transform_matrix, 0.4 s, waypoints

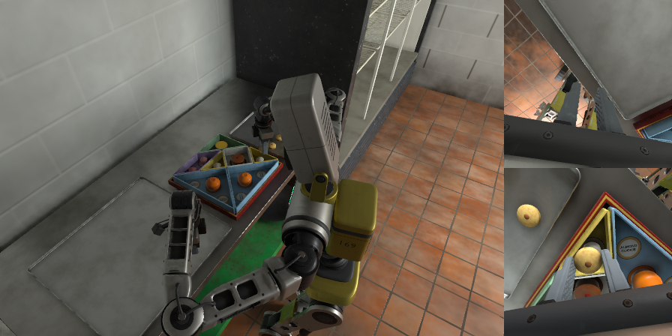R 301 -367 91, 0 -1 -100, -54 84 0, 36. L 369 170 131, 0 0 -100, 43 -90 0, 22. Base. Camera 23 664 1031, 22 -68 -70, -96 -29 -1
right matrix: -0.843 -0.539 0.000 0.301 -0.538 0.843 -0.005 -0.367 0.003 -0.004 -1.000 0.091; gripper: 0.036
left matrix: 0.905 0.426 -0.002 0.369 0.426 -0.905 -0.001 0.170 -0.002 0.000 -1.000 0.131; gripper: 0.022
base: 0.000 0.000 0.000

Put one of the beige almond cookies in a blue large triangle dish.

right matrix: -0.783 -0.622 -0.002 0.365 -0.622 0.783 -0.002 -0.234 0.002 0.000 -1.000 0.090; gripper: 0.035
left matrix: 0.905 0.426 -0.002 0.369 0.426 -0.905 -0.002 0.170 -0.003 0.001 -1.000 0.132
